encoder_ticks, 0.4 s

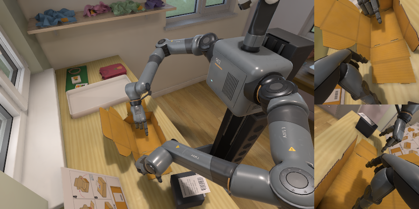R joints 48 62 -64 110 95 -49 -41, 496 -102 60, -1 0 -100, 4 100 0, 71, tips 17 -13 122, 29 105 124, 6 44 75, -13 40 66. L joints 65 72 -87 115 78 -39 1, 521 169 65, -10 15 -98, -52 84 18, 70, tips 17 13 122, 29 -104 124, 6 -44 75, -13 -40 67. Torso joints 679. Base. Camera 565 489 783, -19 -70 -69, -96 28 -2
2596,2753,1318,3304,3124,1487,1580,71,17,-13,122,29,105,124,6,44,75,-13,40,66,2786,2865,1059,3352,2937,1609,2057,70,17,13,122,29,-104,124,6,-44,75,-13,-40,67,679,0,0,2048

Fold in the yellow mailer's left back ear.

2569,2696,1278,3231,3094,1530,1538,71,17,-13,122,29,105,124,6,44,75,-13,40,67,2793,2853,1059,3321,2953,1592,2050,70,17,13,122,29,-105,124,6,-44,75,-13,-40,68,681,0,0,2048
